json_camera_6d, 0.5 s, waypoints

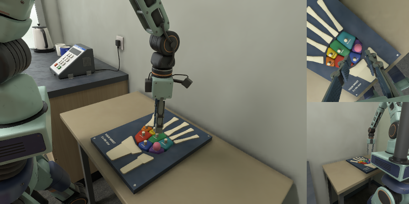R 17 77 646, -5 88 47, 7 47 -88, 40. Base. Camera 516, 5 -88 -47
{"arm": {"position": [0.017, 0.077, 0.646], "rotation": [0.996, 0.011, 0.085, 0.070, 0.470, -0.880], "gripper": 0.040}, "base": [0.000, 0.000, 0.000]}

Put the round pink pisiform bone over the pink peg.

{"done": true}
